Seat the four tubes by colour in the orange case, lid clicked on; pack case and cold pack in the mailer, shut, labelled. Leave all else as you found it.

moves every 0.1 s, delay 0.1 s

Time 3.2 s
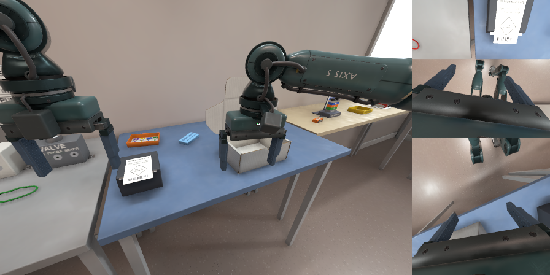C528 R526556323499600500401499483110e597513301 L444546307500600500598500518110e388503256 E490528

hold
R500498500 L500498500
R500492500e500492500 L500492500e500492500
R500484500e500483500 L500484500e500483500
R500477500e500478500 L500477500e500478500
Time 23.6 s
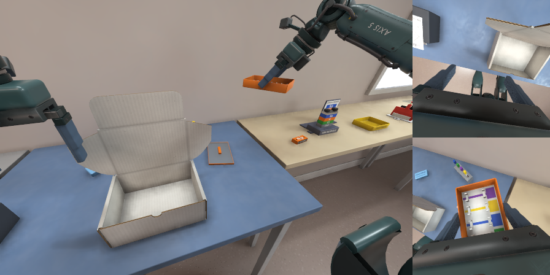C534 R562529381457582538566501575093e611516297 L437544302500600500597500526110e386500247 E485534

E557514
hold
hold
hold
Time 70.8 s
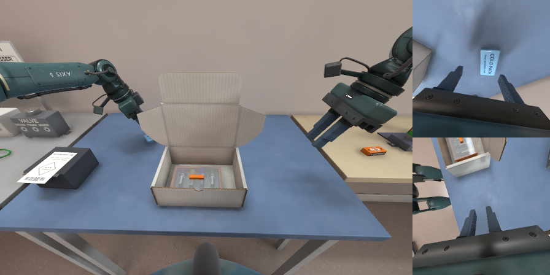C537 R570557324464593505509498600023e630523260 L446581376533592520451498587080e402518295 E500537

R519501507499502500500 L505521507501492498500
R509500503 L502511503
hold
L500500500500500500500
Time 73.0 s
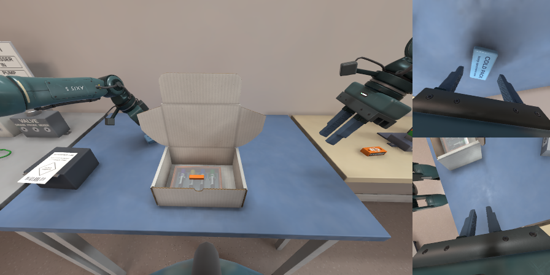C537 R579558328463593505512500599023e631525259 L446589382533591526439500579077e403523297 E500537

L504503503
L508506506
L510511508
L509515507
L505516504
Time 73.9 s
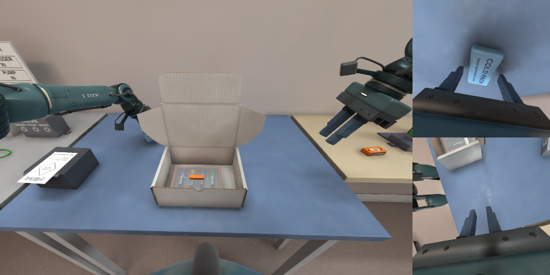C537 R579558328463593505512500599023e631525259 L450596385533591526439500579077e408527301 E500537

hold
L500499500500500500475
hold
L500500500
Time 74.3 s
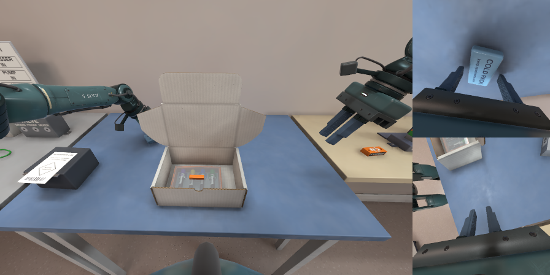C537 R579558328463593505512500599023e631525259 L450596385533591526439500579068e408527301 E500537

hold
hold
hold
L500499500500500500497
L500491500
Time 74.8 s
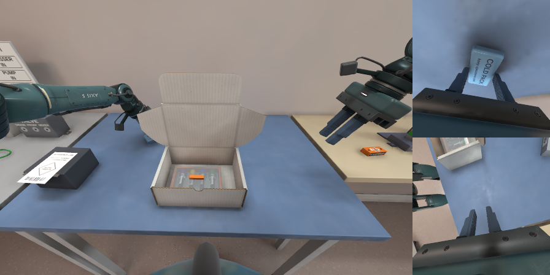C537 R579558328463593505512500599023e631525259 L450596385533591526439500579055e408527301 E500537

L499482498500499500500
L493472487500497500500
L485468475500494500500e471479475
L478468464500491500500e460482465
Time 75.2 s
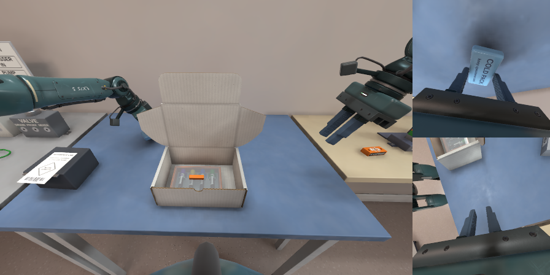C537 R579558328463593505512500599023e631525259 L447586380532591527435500576055e402520296 E500537

L475472457500489500500e457487458
L474474454500488500500e459492455
L474475452500488500500e461499453
L478474451500488500500
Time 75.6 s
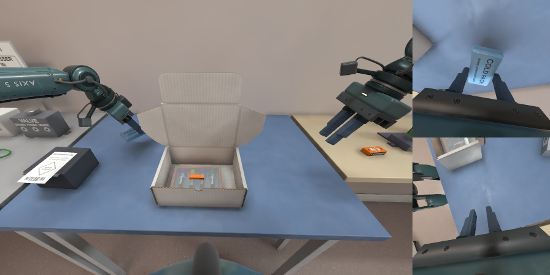C537 R579558328463593504512500599023e631525259 L438576364528591532425500566055e389516282 E500537

L483474450499487500500e472506456
L492473449499485500500e477509460
L501473450499485500500
L513473452499485500500
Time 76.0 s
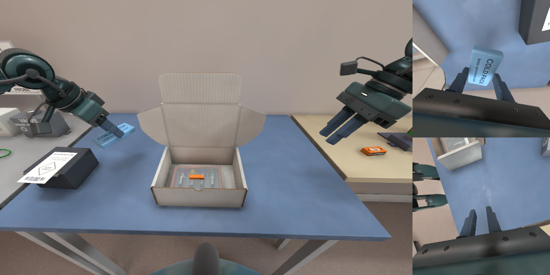C537 R579558328463593505512500599023e631525259 L432563340520590538412500548055e375520260 E500537

L523474454499484501500
L531476459499485501500
L538478462499485500500
L544482466499486500500e521462512
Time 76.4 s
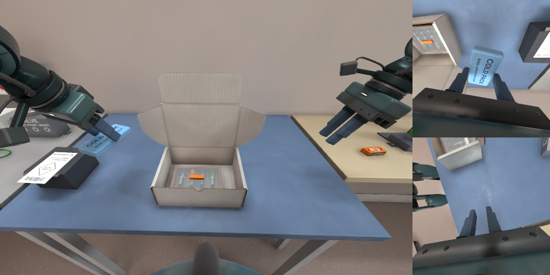C537 R579558328463593505512500599023e631525259 L445553322511590541404500527055e376513258 E500537

L547485470499487500500e529455515
L552490476500488500500e539451520
L555495483500489500500e548453524
L557503492499491500500e556458528
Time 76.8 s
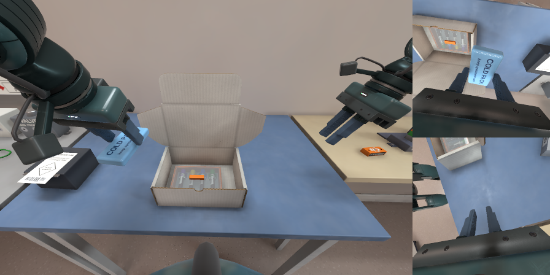C537 R579558328463593505512500599023e631525259 L465549312503590543400499510055e391494266 E500537

L558509500500493499500e561467530
L556517509500496499500e560479532
L553522516e559490532
L550525520
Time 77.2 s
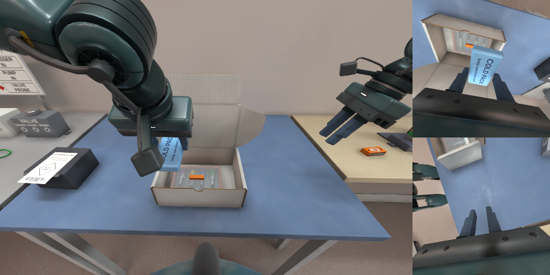C537 R579558328463593505512500599023e631525259 L488555315501591542400499503055e417484278 E500537

R500500500 L548527521500500499500
L545529521
L539528518500500500500
L527524513
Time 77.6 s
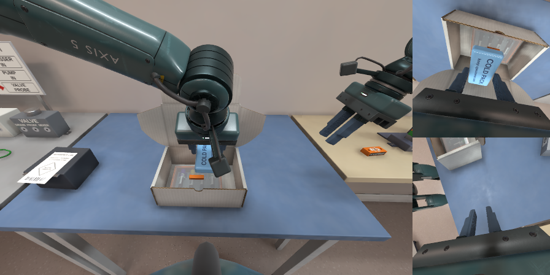C537 R579558328463593505512500599023e631525259 L505566322501591542400500502055e433486287 E500537

L516518508
L506510504
hold
hold
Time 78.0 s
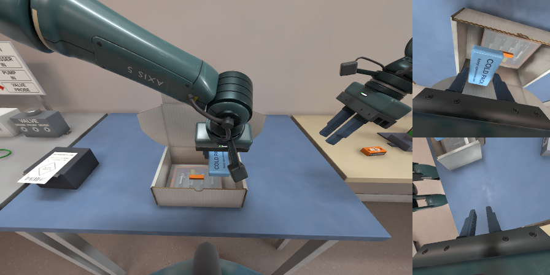C537 R579558328463593505512500599023e631525259 L511572324501591542400500502055e442490292 E500537

hold
L501506500
L502513500
L502521500
L502525500e512507505
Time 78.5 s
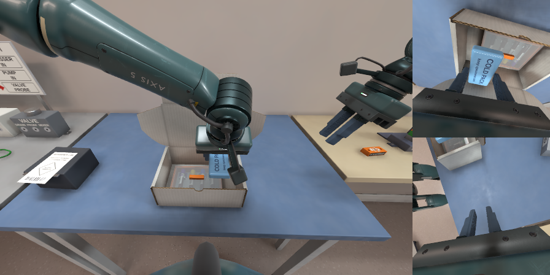C537 R579558328463593505512500599023e631525259 L511575324501591542400500503055e443491293 E500537

L502527500
L501524500
L500518500
L500512500
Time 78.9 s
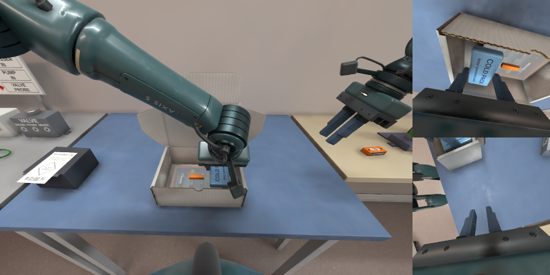C537 R579558328463593505512500599023e631525259 L512585324501591542400500503055e448494296 E500537

L500505500
hold
hold
L500501500500499500505
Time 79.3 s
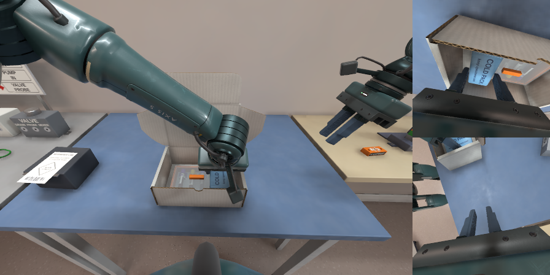C537 R579558328463593505512500599023e631525259 L512588324501591542400500503055e449495297 E500537

hold
L500501500500500500500
hold
L500498500
L500490500
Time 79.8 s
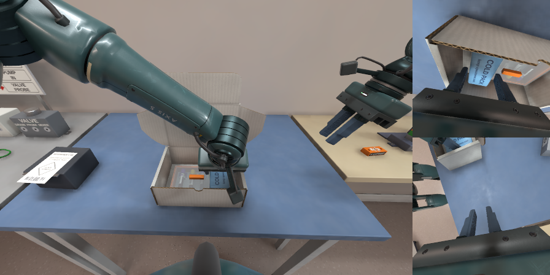C537 R579558328463593505512500599023e631525259 L512589324501591542400500502060e449495297 E500537

L500478500
L500462498
L500450494
L500448484
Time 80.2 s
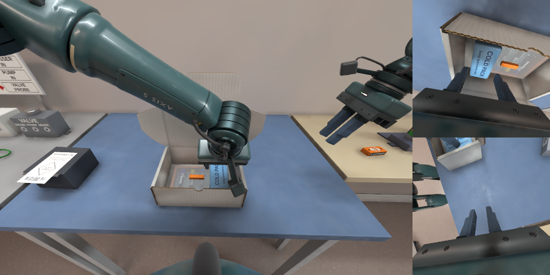C537 R579558328463593505512500599023e631525259 L512580324501591542400500502060e446492294 E500537

L500452476e488477478
L500465477
L500476484
L499490493
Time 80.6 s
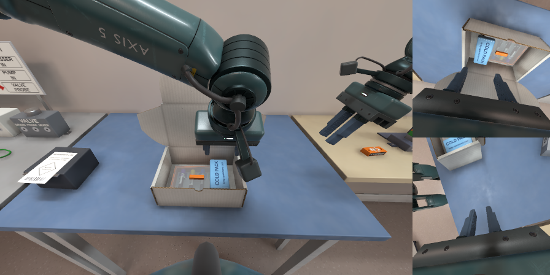C537 R579558328463593505512500599023e631525259 L512560316501590543400500502060e441484286 E500537

L500496498
L500500500
hold
hold
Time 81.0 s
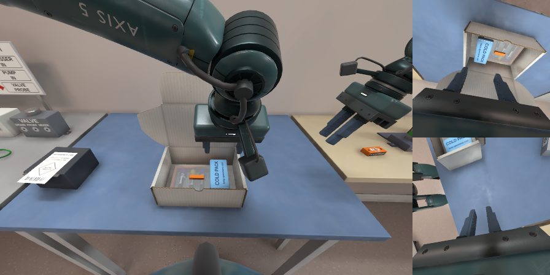C537 R579558328463593505512500599023e631525259 L512557314501591542400500502060e440482285 E500537

B498503501
B493509503
B488516506
B484523508
B481528509
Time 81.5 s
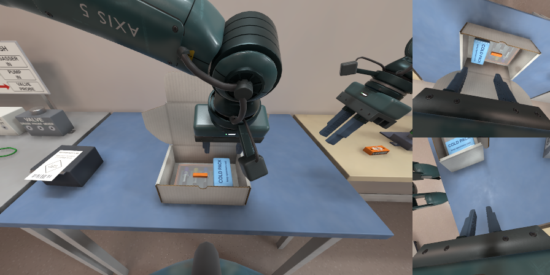C537 R579558328463593505512500599023e629525259 L512557314501591542400500502060e438483284 E500537

B477532510
B475534511
B474535512
B475535512
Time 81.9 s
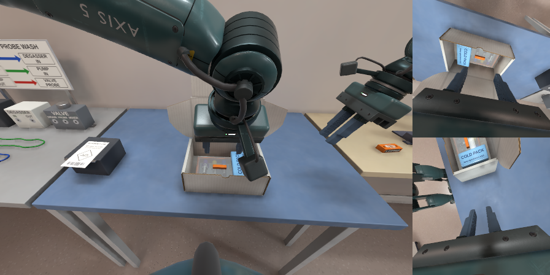C537 R579558328463593505512500599023e631525259 L512557314501591542400500502060e440483285 E500537

B475534512
B478531511
B481527510
B484522508
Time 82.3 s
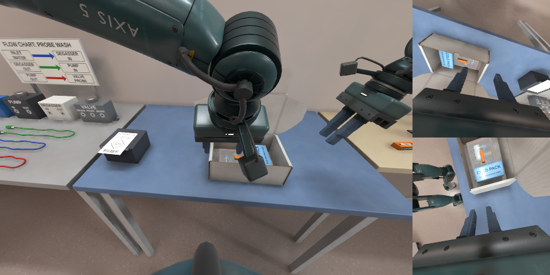C537 R579558328463593505512500599023e631525259 L512557314501591542400500502060e440483285 E500537

B488516505
B493510503
hold
hold
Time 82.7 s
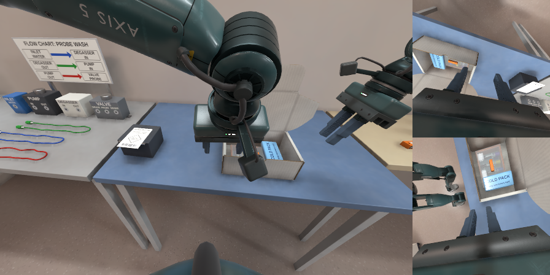C537 R579558328463593505512500599023e631525260 L512557314501591542400500502060e440483285 E500537

hold
hold
hold
R501498504 L499498506500504500500
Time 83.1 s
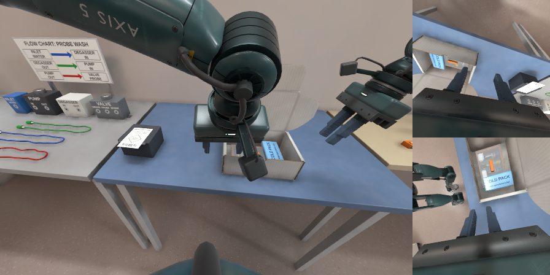C537 R579558328463593505512500599023e631525259 L512557314501591542400500502060e440483285 E500537

R503495508 L497496513500510501493
R505492513 L495493523500517502500
R507489518 L493491530500522502492
R510486523 L492490536499528501500
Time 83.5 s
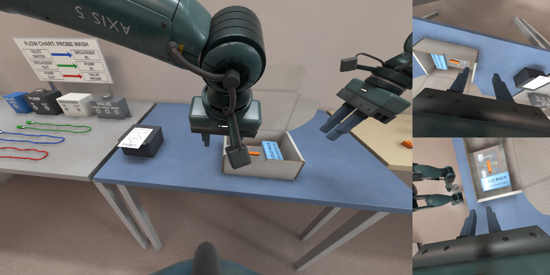C537 R580556331463593505512500599023e630523261 L511556319505591542401498516053e435485287 E500537

R511484527500499500500 L490490539498532501494
R512483530 L487493540498533499500
R513482531 L486496537498533497495
R513481531500500500500 L485501534499533494500
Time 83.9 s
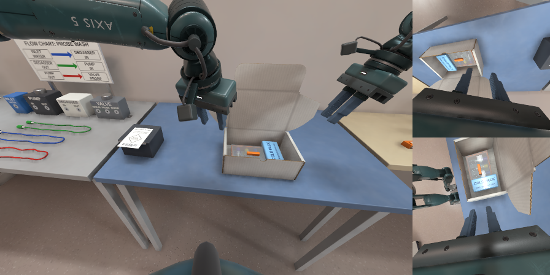C537 R585550341463593504511500599023e625519269 L507552335521592534417499556040e423496294 E500537

R513481532 L484505533500534491493
R512483531 L485505535502533489500
R511487529500500500500 L488501537503532488496
R506497524 L492497539505532489500
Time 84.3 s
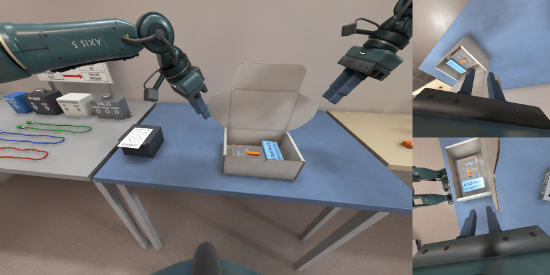C537 R590542354463593504511500599023e615514281 L500553350545588518451507587028e412513299 E500537

R501507517 L494496540506532489500
R498511509 L498499537507529490500
R498509504e499500501 L502504531506524492500
R498505501 L507509519505516495500
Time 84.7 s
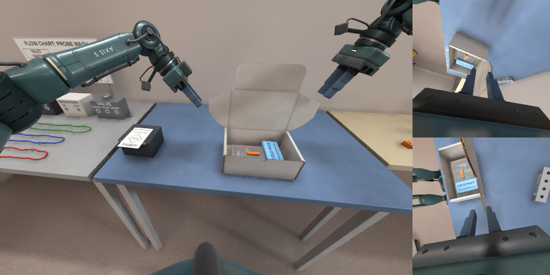C537 R591543362463593504511501599023e609515288 L498552366562578500495505600024e420526306 E500537

L509511510503508497500
L506508505502503499500
L502503502
R500500500500499500500
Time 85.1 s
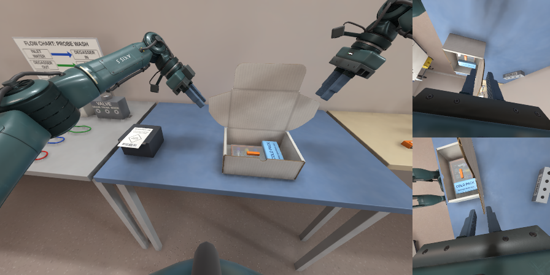C537 R591544362463593504511500599023e609514288 L500556371566575493511500599024e430529310 E500537

hold
hold
R498505502 L505504501
R495510504 L511508502
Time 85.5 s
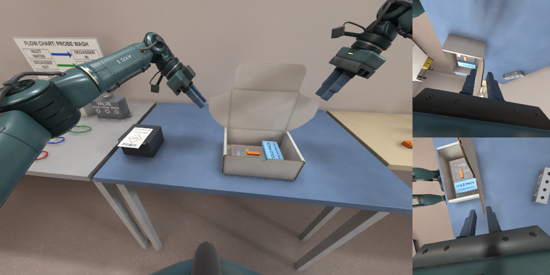C537 R591544362463593504510500599023e609514288 L500556371565575493510500599024e430529310 E500537

R493516504 L515513502
R492518503 L515515501
R493517502 L514514500
R495512501500500500477 L510511499500500500476
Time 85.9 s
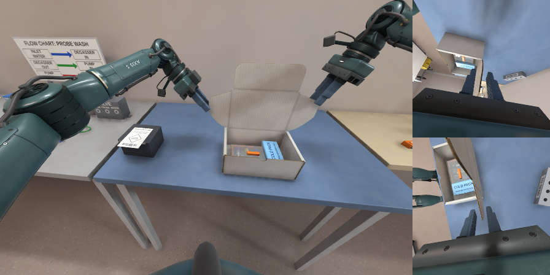C537 R588550363463593503510500600023e609516288 L506560372565575493510500599024e434531311 E500537

R498507500 L505506499
L502502500
hold
L500500500
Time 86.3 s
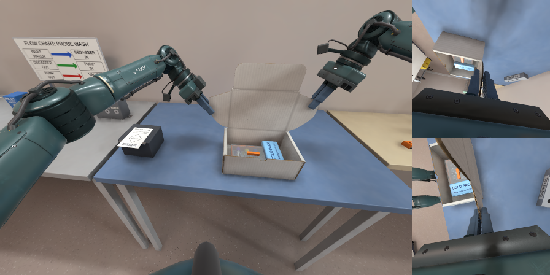C537 R587553364463593504510500599002e610518288 L509563372565575493510500599003e435533311 E500537

hold
R500500499500501500500 L500500499500499500500
R499500498500505500500 L500500498500496500500
R499500496500509500500 L500500496500491500500
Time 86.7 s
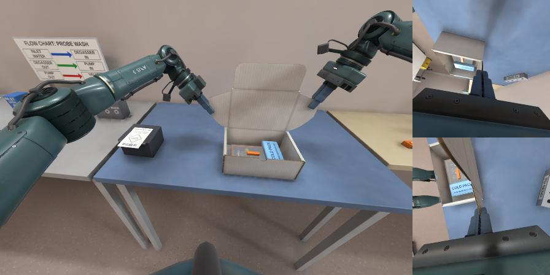C537 R587553364463593504510500599002e610518288 L509563372565575494510500600002e435533311 E500537

R498500493500516500500 L500500492500484500500e468492493
R497500491500522500500 L501500489500478500500
R495500489499526500500 L503501487500473500500
R494500489499528500500 L504501486500471500500
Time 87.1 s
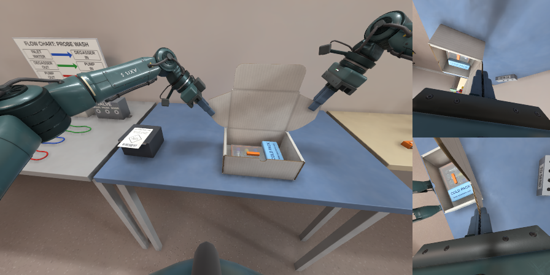C537 R586554361465593514536499593002e618518279 L509564368565575511484500599002e419529307 E500537

R492500489499530500500 L506501486500470501500
R491500489499530500500e509494481 L507501487500470501500
R490500491499530500500 L509501489499470501500
R489500492499529500500 L510501490499471501500
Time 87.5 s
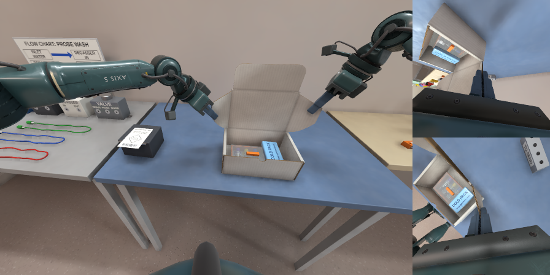C537 R583554357472593526568500573002e622516273 L511563363557575535448500585002e416519303 E500537

R489500494500529500500 L511501491500471501500
R488500494500529500500 L512501492500470501500
R487500495500529500500 L513500493500470501500
R487500496500530500500e491484503 L513501494500470500500
